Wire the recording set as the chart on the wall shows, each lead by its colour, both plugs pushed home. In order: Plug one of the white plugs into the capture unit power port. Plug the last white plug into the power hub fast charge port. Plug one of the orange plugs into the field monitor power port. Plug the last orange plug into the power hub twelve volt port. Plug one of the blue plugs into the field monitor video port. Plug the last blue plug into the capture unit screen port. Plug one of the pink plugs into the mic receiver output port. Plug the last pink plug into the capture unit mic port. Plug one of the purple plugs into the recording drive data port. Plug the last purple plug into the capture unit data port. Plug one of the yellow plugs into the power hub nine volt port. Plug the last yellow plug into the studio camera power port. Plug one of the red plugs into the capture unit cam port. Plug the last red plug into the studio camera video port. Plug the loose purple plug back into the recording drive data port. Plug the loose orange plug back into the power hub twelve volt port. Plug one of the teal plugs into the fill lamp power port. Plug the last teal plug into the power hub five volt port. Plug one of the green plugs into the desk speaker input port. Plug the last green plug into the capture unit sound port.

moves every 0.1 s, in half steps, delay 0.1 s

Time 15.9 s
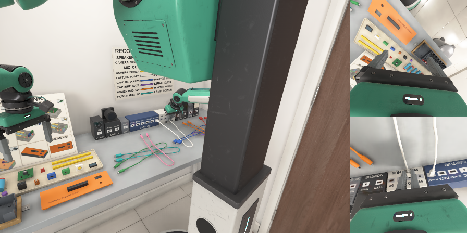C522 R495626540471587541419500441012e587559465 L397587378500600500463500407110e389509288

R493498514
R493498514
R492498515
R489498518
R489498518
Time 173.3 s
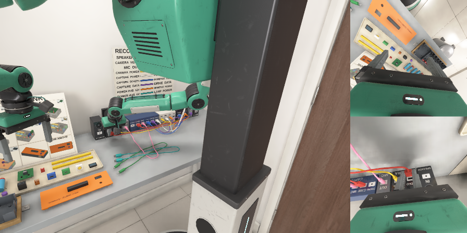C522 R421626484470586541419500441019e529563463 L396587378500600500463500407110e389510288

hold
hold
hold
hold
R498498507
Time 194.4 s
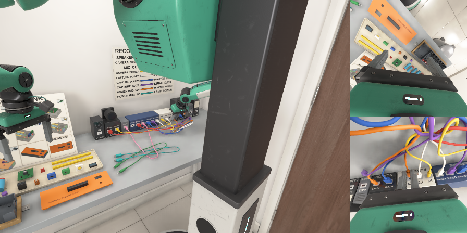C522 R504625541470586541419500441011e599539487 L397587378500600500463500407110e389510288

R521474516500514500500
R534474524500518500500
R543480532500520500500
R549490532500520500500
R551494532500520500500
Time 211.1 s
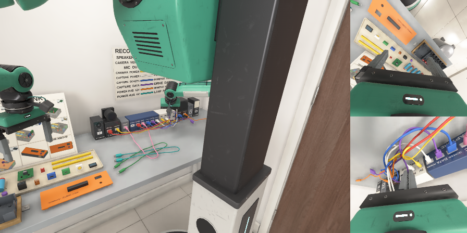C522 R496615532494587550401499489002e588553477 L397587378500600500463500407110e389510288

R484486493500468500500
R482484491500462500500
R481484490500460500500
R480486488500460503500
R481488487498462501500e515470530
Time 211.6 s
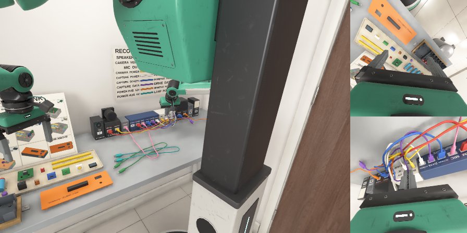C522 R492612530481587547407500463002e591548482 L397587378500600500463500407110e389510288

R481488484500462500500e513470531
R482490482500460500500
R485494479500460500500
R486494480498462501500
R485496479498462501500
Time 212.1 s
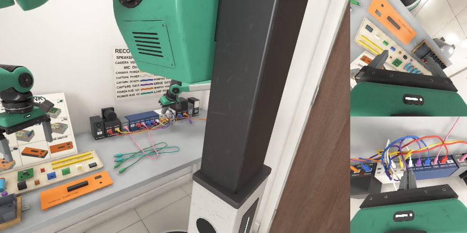C522 R487609526466587536428500431002e595540489 L397587378500600500463500407110e389510288

R485498476500460500500
R486498478501460502500
R489498478498464501500
R494498487498478501500
R498498494
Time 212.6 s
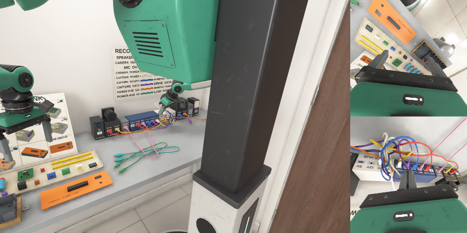C522 R483609520455586522457500410002e596534495 L397587378500600500463500407110e389510288

hold
hold
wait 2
R500498497
hold
R500498497
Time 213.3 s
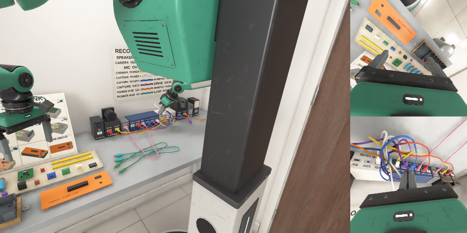C522 R482609519454586520460499408002e596533496 L397587378500600500463500407110e389510288

hold
hold
R489496496500494500500
R478492493500488500500
R472490492500486500500
R472490492500486500500
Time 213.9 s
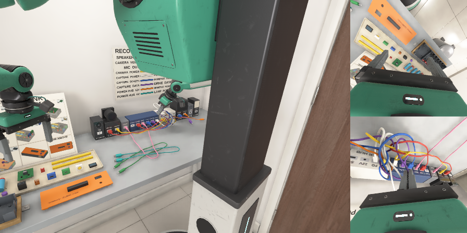C522 R480608519453586518464500407002e594534497 L397587378500600500463500407110e389510288

R472490492500486500500
R472490492501486502500
R475490492500486500500
R476490494500488500500
R486494496500492500500
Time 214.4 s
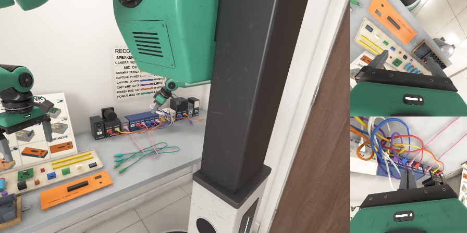C522 R472606517451586512476500403002e588534500 L397587378500600500463500407110e389510288

hold
hold
hold
hold
R500498497
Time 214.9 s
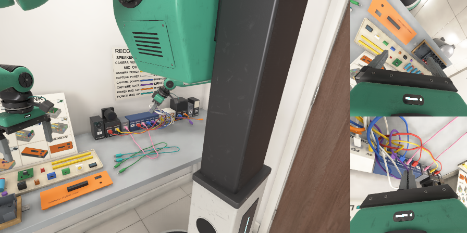C522 R470606516451587510480500402002e587534500 L397587378500600500463500407110e389510288

hold
hold
hold
hold
hold
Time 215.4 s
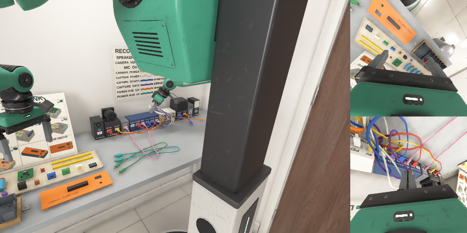C522 R470605516451587510480500402002e587534500 L397587378500600500463500407110e389510288

R490496498501498502500
R477496498501494502500
R473498499500494500500
R473498499500494500500
R473496496500494500500
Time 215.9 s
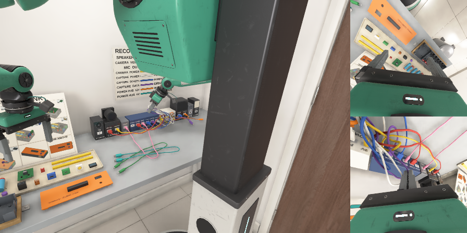C522 R466605516450586509483500401002e583535501 L397587378500600500463500407110e389510288

R476494497500494500500
R486496496
hold
hold
hold
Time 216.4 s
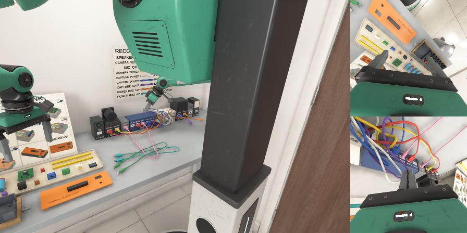C522 R461605516450586507487500401002e579536502 L397587378500600500463500407110e389510288

hold
hold
hold
R499506498497500487500
R497512497496502474500
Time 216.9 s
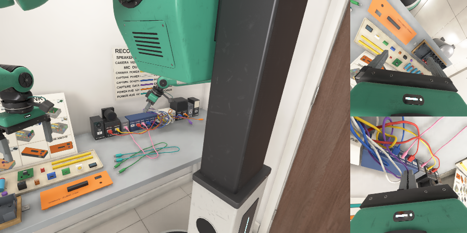C522 R461605516450586507487500401002e579536502 L397587378500600500463500407110e389510287

R496512495497502469500
R496512495496502467500
R497512497494502468500
R498512494494502468500
R498512494494502468500
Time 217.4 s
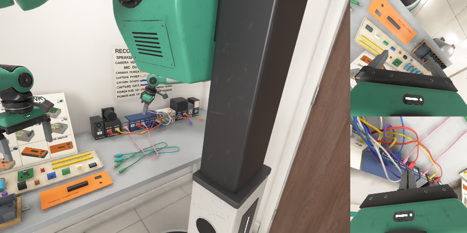C522 R460609515476597504485500401002e565538504 L396587378500600500463500407110e389510288

R499510496495502470500
R500506497497502481500
hold
hold
hold
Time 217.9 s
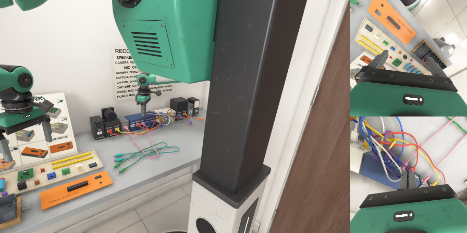C522 R459611514496600501483500401002e553539504 L396587378500600500463500407110e389509287

hold
hold
R500498500500500500514
R502498499500500500510
R502498499
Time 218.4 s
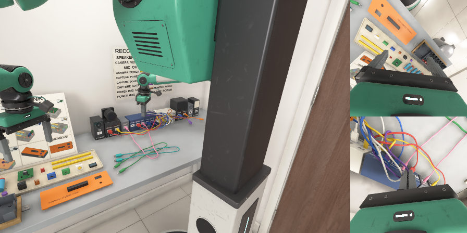C522 R459611515496600501483500401011e553539504 L397587378500600500463500407110e389509287

hold
R500494497
R498478488
R499460477
R514446467500506503500e523486512
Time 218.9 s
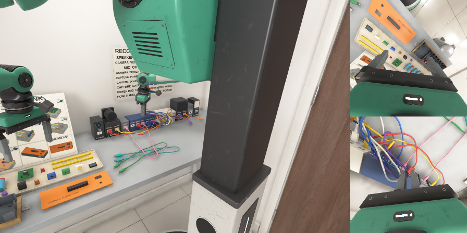C522 R459609513496600501483500401012e553538504 L397587378500600500463500407110e389509287

R536442462501514507514
R565454465503520510500
R589472472505524512500
R599484484503528513500
R601492495503528513500
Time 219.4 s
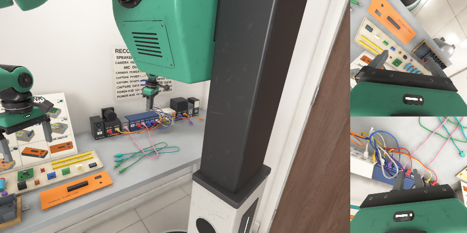C522 R472597505489599504469501405026e571534506 L397587378500600500463500407110e389509287

R597498515505528512500
R593504532505528512500
R589510545508528512500
R587514552509528511500
R585516556509528511500
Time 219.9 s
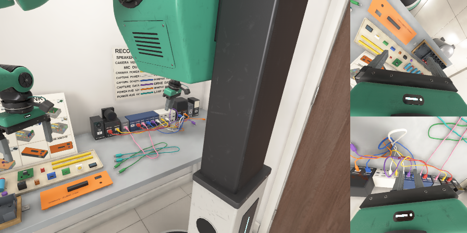C522 R498597511479597514444500417026e600522502 L397587378500600500463500407110e389510287

R583518561509528511500
R579526564509528511500
R573534567512528511500
R562540570513530510500e516490491
R555544574512530508500
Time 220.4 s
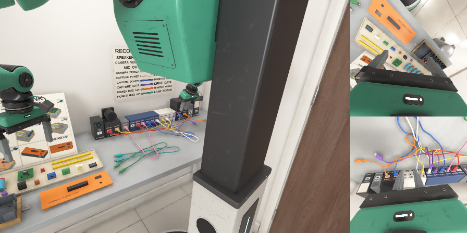C522 R519604528475593528424499435026e614510499 L397587378500600500463500407110e389510288

R548542572511526507500
R542538564511524507500
R535530554511520504500
R527522540508516503500
R514510520504510502500
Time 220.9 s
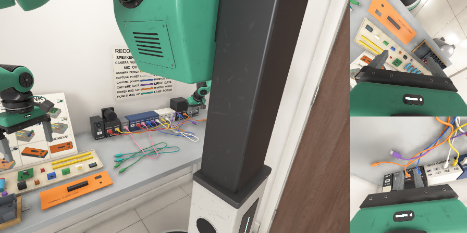C522 R531616548478588543411499455026e615514496 L397587378500600500463500407110e389510288

R504502505
hold
hold
R502498499498516501504
R504500499497530503500
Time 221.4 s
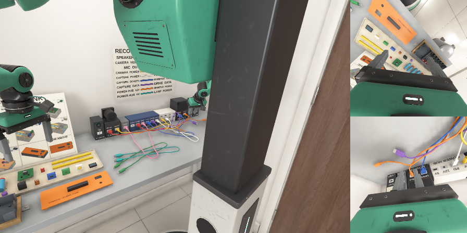C522 R533617550479587545409499459026e614516495 L397587378500600500463500407110e389510288

R506502498496534501500
R506502500494536502500
R506502500495536504500
R504502499497536503500
R506504498497536503500
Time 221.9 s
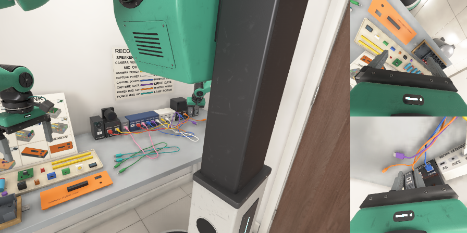C522 R534618551491588546401496490030e612522493 L397587378500600500463500407110e389510288

R504502499497536505500
R506502498497536505500e485520495
R506502498497536505500
R504502499498536504500
R504502499498536504500
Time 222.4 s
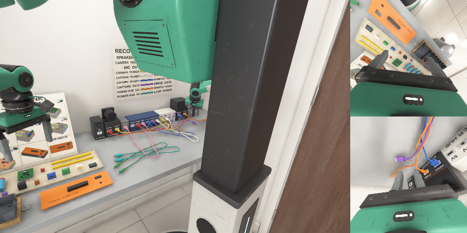C522 R535619551503590544403492524030e609528490 L397587378500600500463500407110e389509288

R504502499498536504500
R506502498500534506500
R505502496500534506500
R505500496500536506500
R503502497500536506500
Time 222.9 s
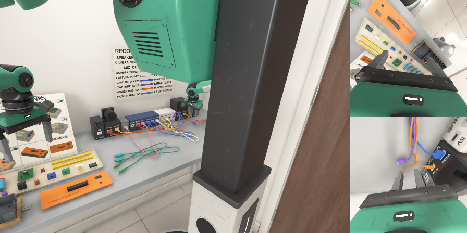C522 R537620550513591539418488556030e605535487 L397587378500600500463500407110e389510288

R504502499500536506500e483518496
R505502496500536506500
R505502496501536504500
R505504496502536506500
R505502496502536506500
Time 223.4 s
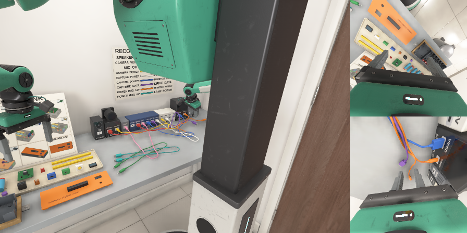C522 R537621550521592533443484580030e601541484 L397587378500600500463500407110e389510288

R503502495501534504500
R503502497504534505500
R505502496504536505500
R505502496504536505500e482514494
R502502496504534505500
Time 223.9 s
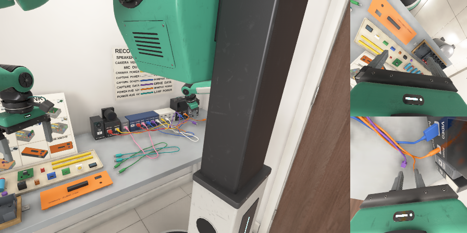C522 R538622549526593527474480595030e596546481 L397587378500600500463500407110e389510288

R502502496504534505500
R502502496504536505500
R502500496504534505500
R502500496503520503500
hold
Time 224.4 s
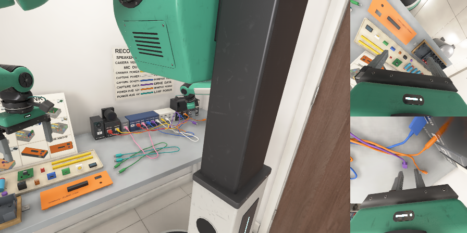C522 R538623549530593520508477597030e591551478 L397587378500600500463500407110e389510288

hold
hold
R502522499506506513503
R502544499509512526500
R502546499508510522495
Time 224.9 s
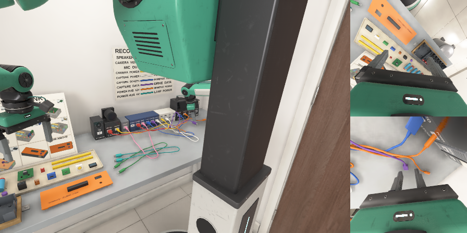C522 R539627548524595521515475596033e592552476 L397587378500600500463500407110e389510288

R502536499505504512500e498506488
R502522499
R502506499501500502500
hold
R502498499500500500472
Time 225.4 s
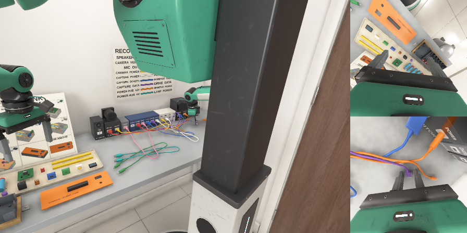C522 R539634548517596523520474594028e592553472 L397587378500600500463500407110e389510288

hold
hold
hold
hold
hold
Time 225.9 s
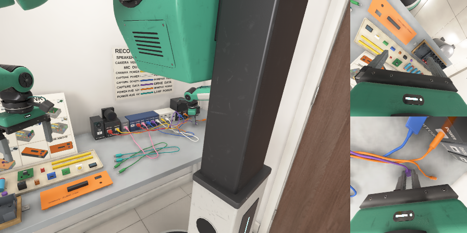C522 R539634549517596523520474594015e592553472 L397587378500600500463500407110e389510288

hold
R504488502496488495500
R508478506491474489500
R511474509488468486500
R512474511488468486500
R513476515490468485500
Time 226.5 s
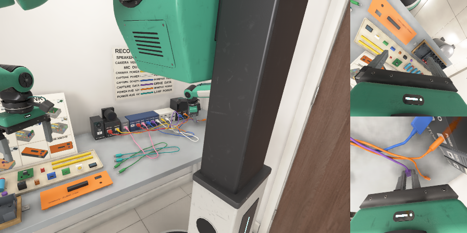C522 R540630550521596521500479598015e594550476 L397587378500600500463500407110e389510288

R514480517493466485500
R516482518493466485500
R517486517494468484500e502478530
R517488520496470483500e501478528
R515490521496468483500
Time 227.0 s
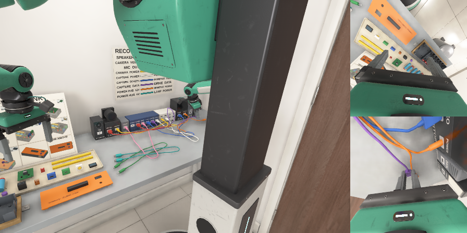C522 R544625555529593522467488593015e595544484 L397587378500600500463500407110e389509288

R517492520496468483500
R517494520499468483500
R517494520501466483500
R516494518501470483500
R510494512499482490500
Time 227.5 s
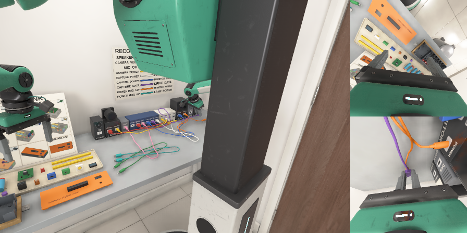C522 R548624561536588531438498578015e595540489 L397587378500600500463500407110e389509288

R504496505500494497500
hold
hold
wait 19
R503498500
R509498508500496500500
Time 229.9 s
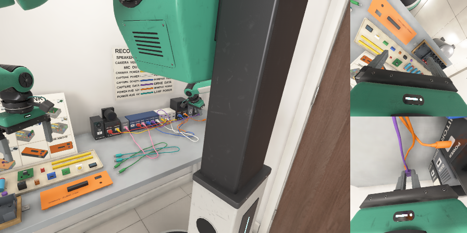C522 R549623562537587533434500575015e596539490 L397587378500600500463500407110e389509288

R516498513500494500500
R520498514500492500500
R520498517500492500500
R520498517501492502500
R517498514501492502500
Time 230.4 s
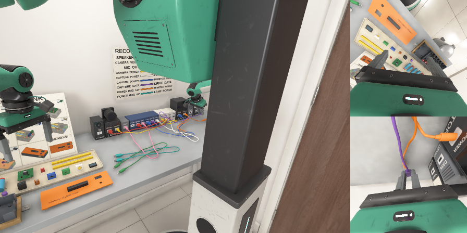C522 R552623566535587535430500572015e598537491 L397587378500600500463500407110e389509288

R511498507
hold
hold
hold
R510500505500496500500
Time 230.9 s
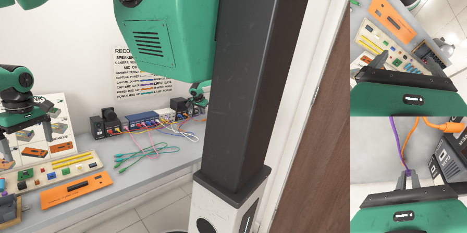C522 R555623568534587536428499569015e599536491 L397587378500600500463500407110e389509288

R518500511500492500500
R522498513500492500500
R522496513500490500500
R520498514500490500500
R520498514500492500500e509486508
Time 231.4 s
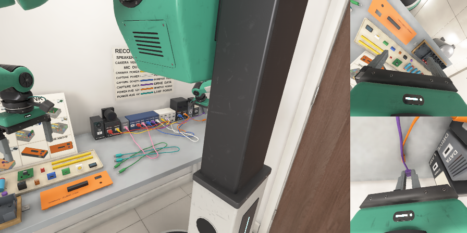C522 R559623571531587538423499564015e601534491 L397587378500600500463500407110e389509288

R522498513502492499500
R518498511502488499500
R503498503500478500500
R488498495500468500500
R481500490500464500500
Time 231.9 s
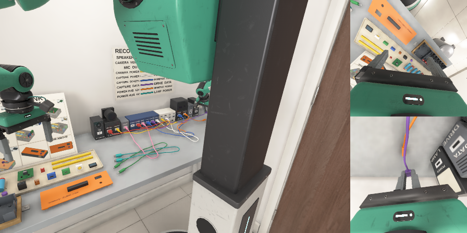C522 R562623574527587542416500554015e605530493 L397587378500600500463500407110e389510288

R480498488501464502500
R480498488501464502500
R480500488498464501500
R481498490498464501500
R481498490500462500500
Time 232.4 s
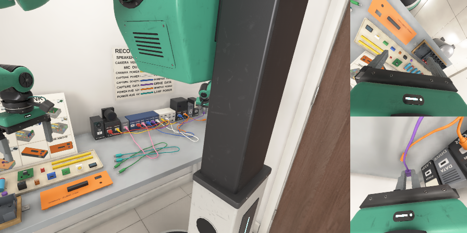C522 R557624572511587549403499522015e610526492 L397587378500600500463500407110e389510288

R480500488500462500500
R478498490500464500500
R478498490500464500500
R479498491501464502500
R479500491501464502500e500478516
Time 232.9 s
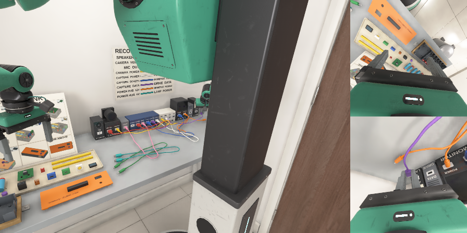C522 R551624569493587550401500487015e612521494 L397587378500600500463500407110e389510288

R479500491500464500500e497478518
R481500493500464500500
R478502493498462501500
R478502495498464501500
R476502499500470500500
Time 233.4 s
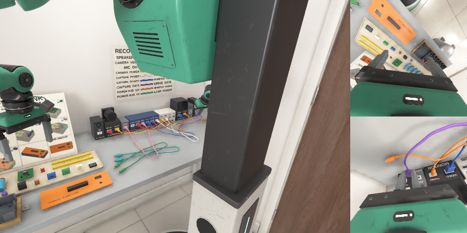C522 R545625567476586544412499453015e612515498 L397587378500600500463500407110e389510288

R474506509500482500500
R477508517
R485504510
hold
R502498499
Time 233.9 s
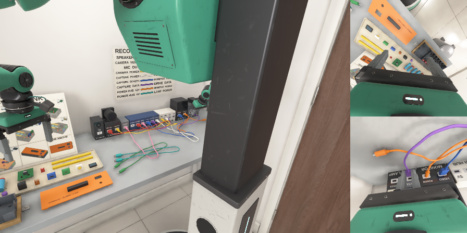C522 R539627570470586540419499441015e607516502 L397587378500600500463500407110e389510288

hold
hold
R495498504
R493498511
R492498512
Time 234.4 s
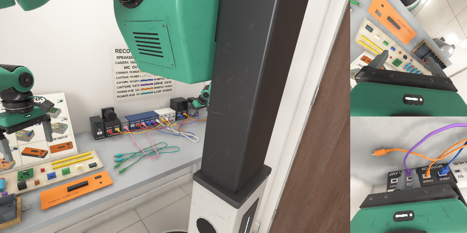C522 R538627570470586540419499441015e606516502 L397587378500600500463500407110e389510288

R492496509
R495498507
R495498507
R495498507
hold
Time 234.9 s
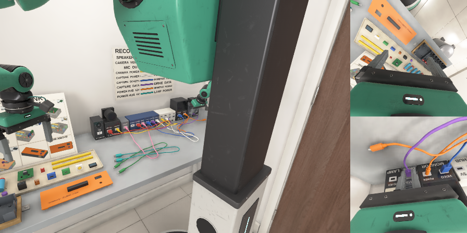C522 R537626573470587540419499441015e604517503 L397587378500600500463500407110e389510288

hold
hold
R497498508
R493498514
R490498516503500500500
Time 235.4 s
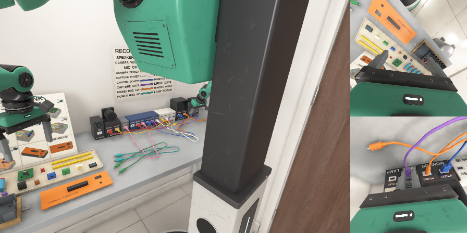C522 R536626573470587539419499441015e603517503 L397587378500600500463500407110e389510288

R490498519
R492498515
hold
hold
R495498510
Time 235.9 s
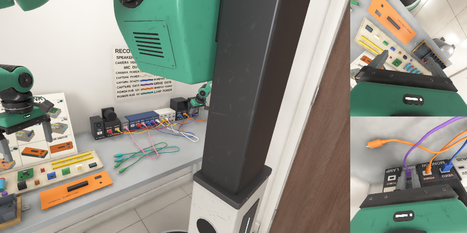C522 R536626574471587539420500441015e602518504 L397587378500600500463500407110e389510288

R498498504503500503515
R500498500503500503507
R502494499
R509476489
R515456484500502500500
